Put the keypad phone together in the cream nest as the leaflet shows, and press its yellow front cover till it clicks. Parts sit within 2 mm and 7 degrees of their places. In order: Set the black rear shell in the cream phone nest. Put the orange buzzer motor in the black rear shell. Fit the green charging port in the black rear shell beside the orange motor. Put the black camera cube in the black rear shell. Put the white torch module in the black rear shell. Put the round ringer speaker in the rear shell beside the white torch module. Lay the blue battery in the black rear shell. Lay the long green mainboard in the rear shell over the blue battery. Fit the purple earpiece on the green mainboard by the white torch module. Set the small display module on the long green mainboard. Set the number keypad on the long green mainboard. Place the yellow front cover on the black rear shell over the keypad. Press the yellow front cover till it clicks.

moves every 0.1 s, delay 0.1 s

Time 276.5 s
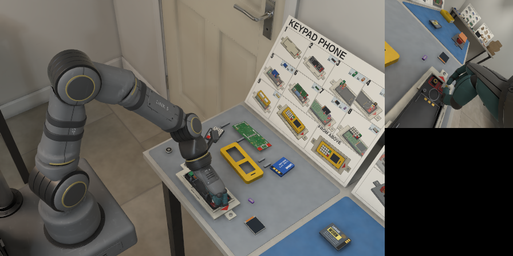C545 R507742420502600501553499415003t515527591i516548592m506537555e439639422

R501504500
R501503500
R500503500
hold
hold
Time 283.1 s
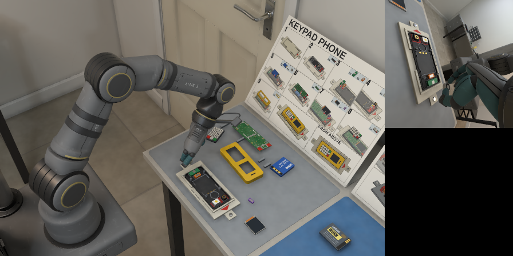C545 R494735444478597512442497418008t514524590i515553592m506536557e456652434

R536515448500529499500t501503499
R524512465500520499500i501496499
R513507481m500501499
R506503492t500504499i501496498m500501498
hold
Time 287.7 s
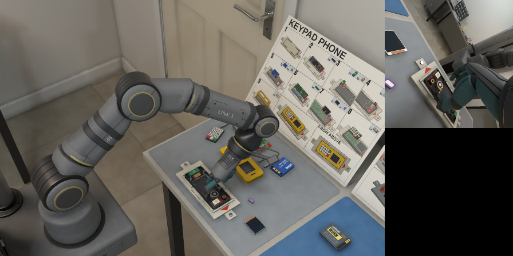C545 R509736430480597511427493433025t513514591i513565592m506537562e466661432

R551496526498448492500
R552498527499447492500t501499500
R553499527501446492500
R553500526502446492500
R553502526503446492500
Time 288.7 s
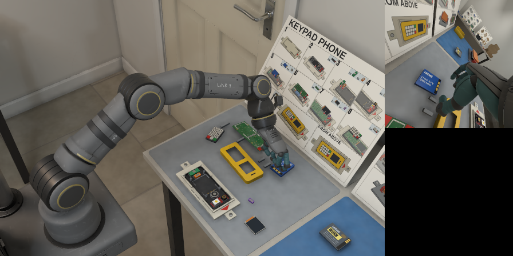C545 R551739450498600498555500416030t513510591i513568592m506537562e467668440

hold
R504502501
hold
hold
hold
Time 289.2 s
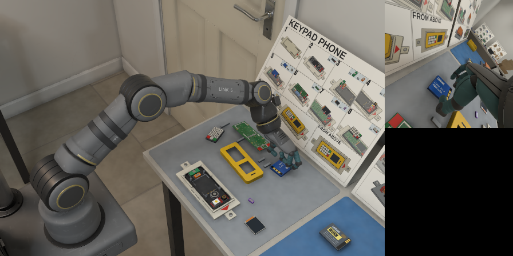C545 R554741451500600500566500425030t513510591i513568592m506537562e467668439

hold
hold
R499500499
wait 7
R500505500500501500500e503503498
R500510500
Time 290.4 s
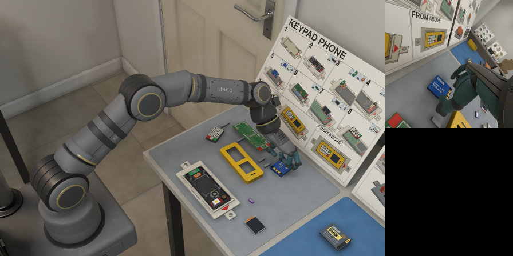C545 R554741451500600500566500425030t513510591i513568592m506537562e467668439

R501512500
R501510499
R501508499
R500506500
hold
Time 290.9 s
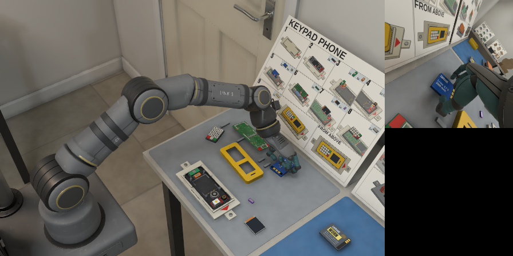C545 R554745451500600500565500424030t513510591i513568592m506537562e468670439

hold
hold
R500500499
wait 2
Rt501506500i501495500
hold
Ri501495500
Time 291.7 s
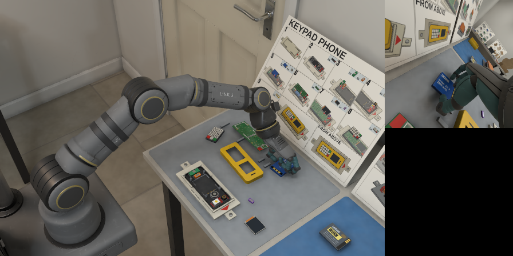C545 R554746451500600500565500424024t514514591i513565592m506537562e468670439

Ri500495500
Rt499498499i500499499
Rt499501499i500496499m500500499
Rt500504498i501496498m500500497
Ri501495499
R500498500t501507498i501493498m500500497
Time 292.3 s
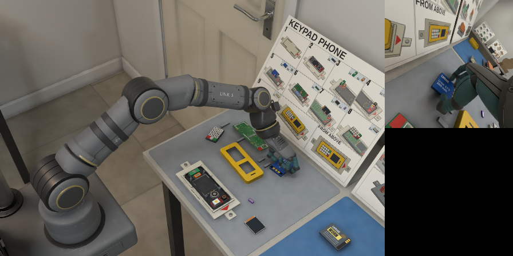C545 R554746451500600500565500424023t513514591i514563591m506537560e468670439

R500495500m500500497
R499490499
R498485499500498500500m500500497
R493479497500494500500
R487475496500489500500
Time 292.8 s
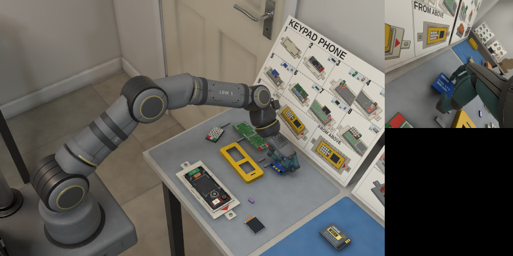C545 R554743451500600500566500425023t514514591i514563592m506537556e467667439

R475475492500480500500t499506499m500500498
R459480487500468500500
R444487482501456500500
R434493479501449500500m500501499
R431498480502448500500
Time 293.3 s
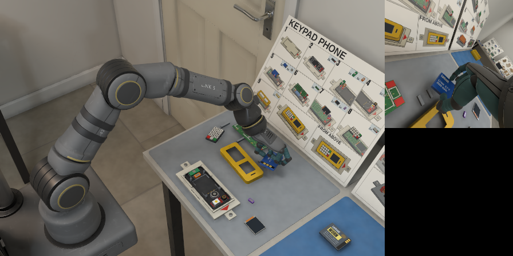C545 R543735448501600500585499448023t513514591i514563592m506537554e455651432

R435501482502451501500
R440502484502455502500
R452502486501464501500
R467502490500474500500
R479503493500483500500
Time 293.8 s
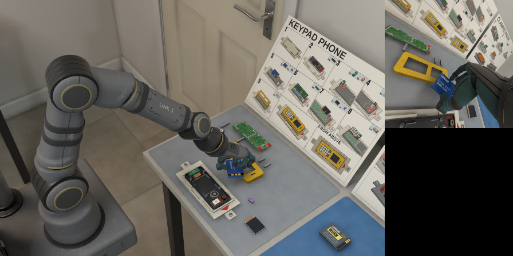C545 R517734440499600503599500514024t513514591i514563592m506538553e436636412

R485504495500488500500
R487504496500489501500
R488504496500490501500
R488503496500490501500
R489503496500490500500
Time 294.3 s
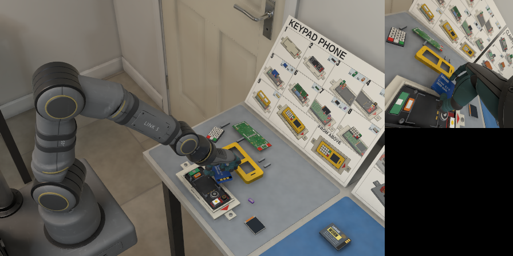C545 R511736438499600503596500529024t513514591i514563592m506538553e434635407

R488503496501489500500
R489503497501489500500
R489502496501489500500
R486503496501487500500
R481506494501484500500
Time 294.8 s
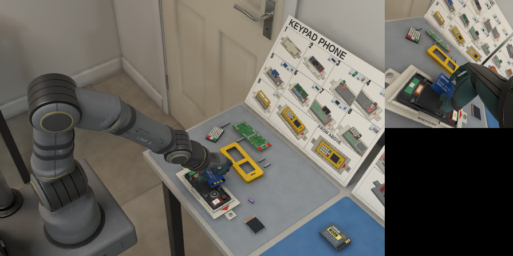C545 R506737437498600503590500544024t513514591i514563592m506538553e434636397

R483506495501486500500
hold
R496501499500496500500
hold
hold
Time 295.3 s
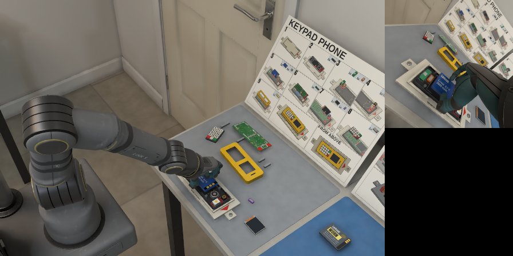C545 R501739435498600503583500556024t513514591i514563592m506538553e434638388

hold
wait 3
R501504500
R501508500499501500500
R501510501
R501509501
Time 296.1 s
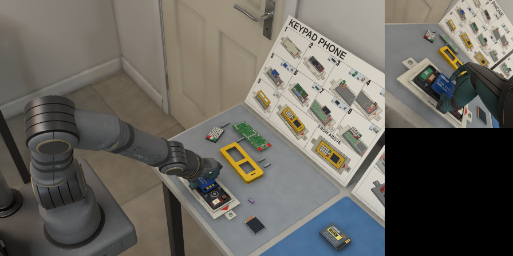C545 R501741435498600503583500556024t513514591i514563592m506538553e435638389

R500506501
R500504500
R500503500
R501503500
hold
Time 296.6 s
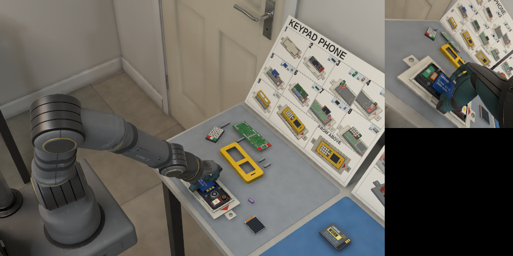C545 R501743435498600502583501555024t513514591i514563592m506538553e437638389

hold
Rt501507498
hold
hold
hold
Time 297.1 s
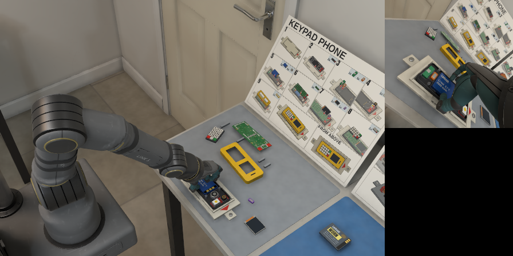C545 R501743435498600502583500556024t514514591i514563591m506538553e438638390

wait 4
Rt501506498i501493498
Rt500503499i500497499
Rt500499500i500501500
R501499501
R501498501t498498500i500502500
R501495501t499496500i499505500m500499502
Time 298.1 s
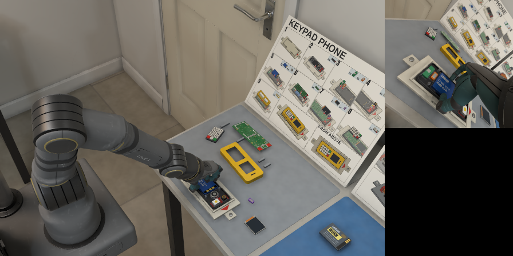C545 R501743436498600502583501556025t513513591i514564591m506538553e437638390

R500492500t499494502i499507502m500500505
R501487501t500495502m500500505
R503483503m500500505
R507481509m500500504
R512481515499500501500m500499504
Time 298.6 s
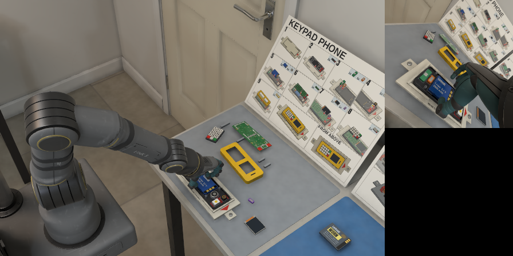C545 R502738437498600502583501555034t513507593i513571593m506537560e434637391

R518487522499499502500
R522492528498499502500
R524497532498499502500
R528498536497500502500e529506524
R532499543497500502500
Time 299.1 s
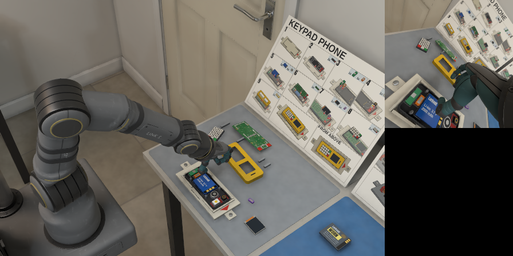C545 R510735447495600500583504556034t513507593i513571593m506536562e440637399

R538500550496500503500
R542502556496499503500
R545504559495499503500
R546510561495499503500
R544516558495499503500
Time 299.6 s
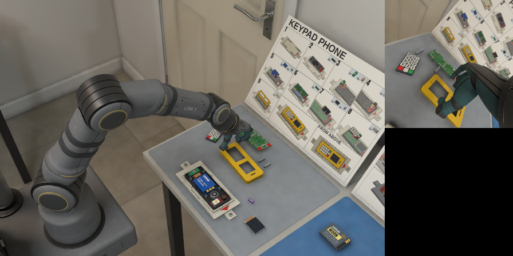C545 R526735468490599495582511556034t513507593i513571593m506536562e458646411

R536519549
R526517536498500501500
R514511521
R506505511
R502502504500500500500
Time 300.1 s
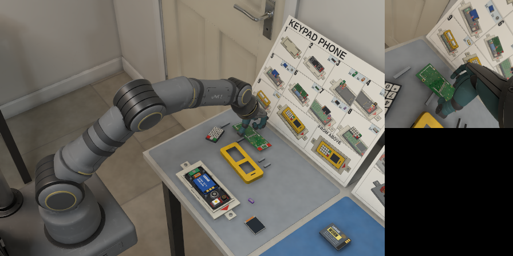C545 R536741481488599491581515556034t513507593i513571593m506536562e468658421

hold
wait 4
R500499500
R501498499
hold
hold
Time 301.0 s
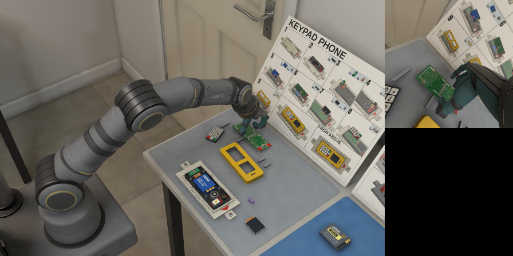C545 R536741481488599491581515556034t513507593i513571593m506536562e468658422

R500499500
hold
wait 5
R500506500
R501511500
R500513500
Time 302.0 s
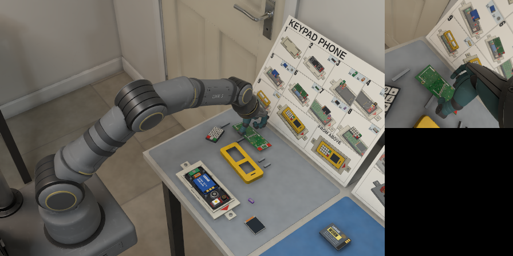C545 R536741482488599491581515556034t513507593i513571593m506536562e468658422

R501511500
R500508500
R500506499
R499504499
hold
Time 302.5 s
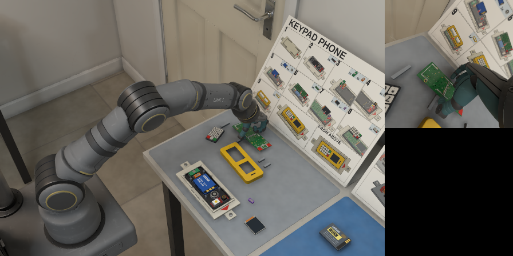C545 R536745482488599491581515556034t513507593i513571593m506536562e469660423

hold
hold
R500502500t501506497i501495498
hold
R500502500t500505498
Rt500505500i500495500
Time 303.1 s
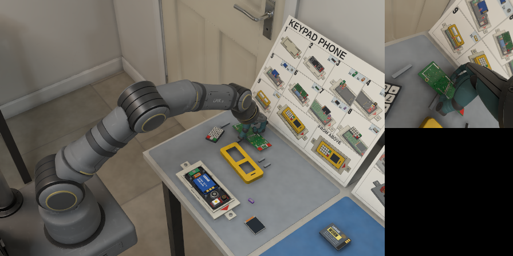C545 R536746482488599491581515556028t513511591i513568591m506536562e469660423

Rt500502500i500497500
Rt500505499i501495499m500500498
Rt500507498i501493498m500500497
hold
R500498500m500500497
R500494499m500500497
R500488498
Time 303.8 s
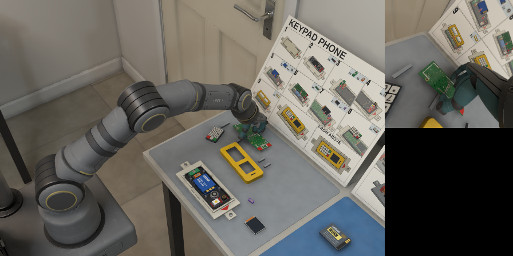C545 R536746481488599491581515556027t514512591i513568592m506536558e469660423

R498482496m500500497
R494477491501500499500
R488474483
R477476467503500498500m500500498
R467481453504501498500
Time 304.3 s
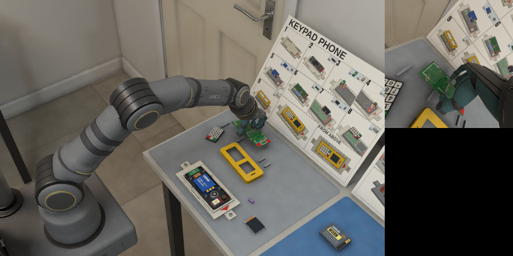C545 R534738478489599492582514556027t514513591i513569592m506536555e466655420

R459488442504501497500
R456494438504501497500m500501499
R457498440504500497500
R460500444503500497500
R463502448503500497500
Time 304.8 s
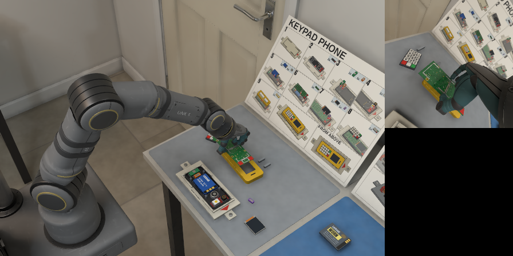C545 R517734455494600499582506556028t514513591i513569592m506537553e447640404

R465506451502500497500
R467510453502500498500
R471512457502501498500
R476512464502501499500
R483509475502501499500
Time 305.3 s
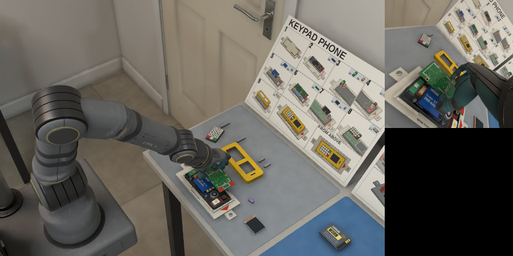C545 R504738437497600502583501556028t514513591i513569592m506537553e436637391

R490505486
R496502494
hold
hold
hold
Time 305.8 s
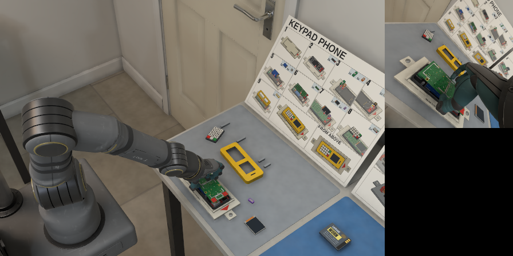C545 R502739434498600503583500556028t514513591i513569592m506537553e434638387

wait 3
R501503500499499498500
R501505500498498497500
R500506500498498497500
R500506500
R500505500499500499500
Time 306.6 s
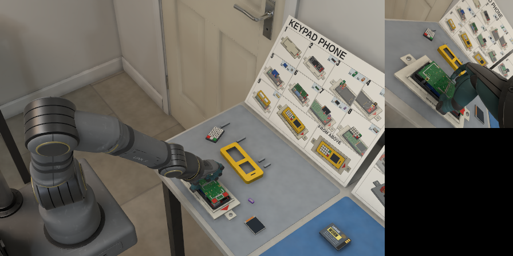C545 R502741434500600502582499557028t514513591i513569592m506537553e435638388

R501505500
R501504500
R501504500
hold
hold
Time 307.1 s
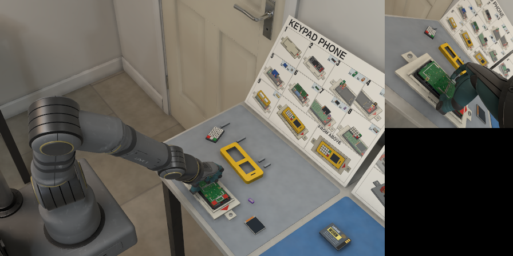C545 R502742433501600501582499557028t514513591i513569592m506537553e436638388

hold
Rt498506499m500501500
hold
hold
R500500500t499505499
R500499500t500502500i501497500
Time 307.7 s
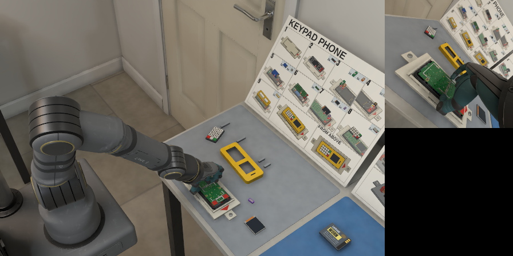C545 R502742434501600501582499557029t513512591i513568591m506538553e436638388

Rt501500500i500501500
R501498500t500499500
R501496500t500498500i500503501
R501493500t500496502i500503503m500499503
R500490500t500496502i500502502m500499506
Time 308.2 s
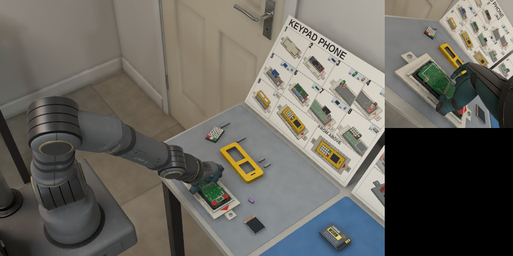C545 R502741433501600501582499557032t513510591i513571593m506538554e435638388

R500488501m500498506
R501490501m500500505
Rm500500504
R501497500
hold
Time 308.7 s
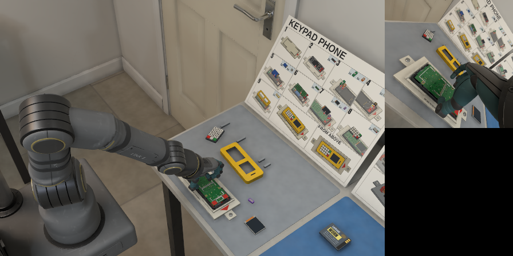C545 R502738434501600501582499557034t513508593i513572594m506537562e432637389

hold
R500500500
hold
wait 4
R509493497500499500500t500506498i500495498
R520487493500497500500t501511498i501489498
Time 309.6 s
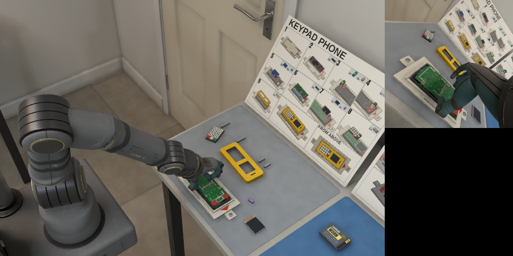C545 R502738434501600501582499557034t513508593i513571594m506537562e432637388

R538487486500494500500t501511498i501489498
R553493480500492500500t501509499i501491499
R563505476499491501500t501508499e549529469
R565516475499491501500i500495500e554536470
R555521478498492501500t500504500i500495500
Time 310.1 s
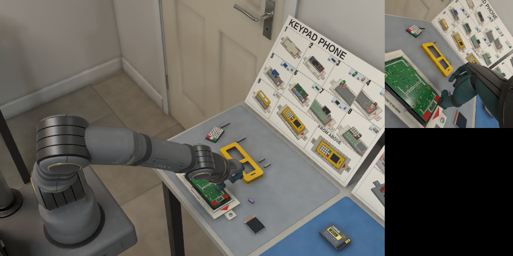C545 R521736427500600501576499565011t515523591i514557592m506537562e445645379

R541520483t500501500i501495500
R525513490499496500500
R512506495t500501500
Rt500499499i500498499
Rt500507496i501491496m500500499
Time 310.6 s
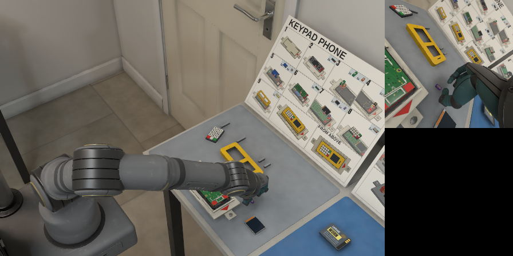C545 R532741422500600500572500569007t515525590i515552591m506537562e454653374

Rt500501500i500499500m499500500
Rt501506498i501495498m500500499
Rt500498502i499505502m500500501
Rm500500501
hold
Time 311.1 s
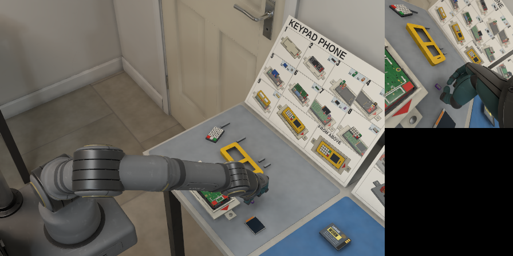C545 R532741422500600500572500569003t515528590i515551591m505537562e454653374

hold
R498507502
R497514504
R496516505
R498513503
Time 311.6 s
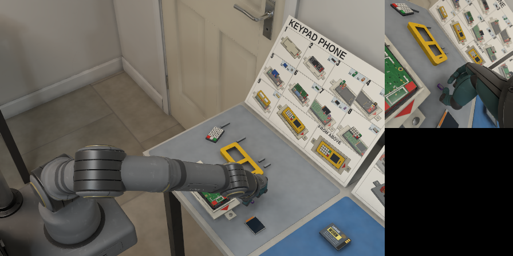C545 R531744423500600500572500569006t515526591i515552591m505537562e456654374

R498509502
R500506501
R500504500
hold
hold
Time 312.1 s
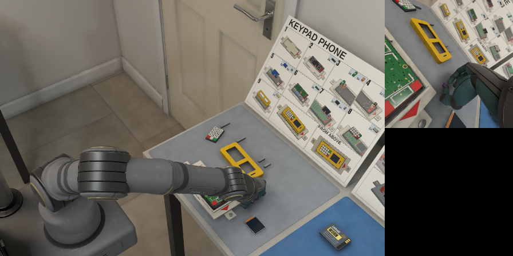C545 R531746423500600500572500569006t515526591i515552591m505537562e457654375

hold
R500500501t500504500i500498500
Rt500506500i501495500
hold
Rt500504500i500495500
Ri500495500
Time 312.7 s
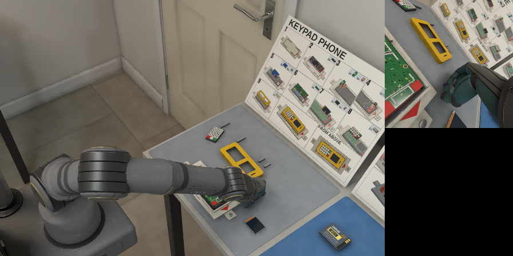C545 R531746423500600500572500569000t515531591i515548592m505537562e457654375

Rt500499499i500499499
Rt501502497i501497497m500500498
Rm500500497
Rt501504498i501496498
R500497500i500496499m500500497
